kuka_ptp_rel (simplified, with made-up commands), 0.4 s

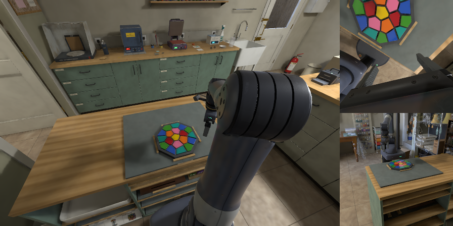R joints 29 18 93 0 69 -81, 399 -189 1043, 0 0 -100, 78 -62 1, 110. Torso joints 499. Base. Camera 21 128 1532, 72 -22 -66, -29 -96 0

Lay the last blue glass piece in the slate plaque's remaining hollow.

END
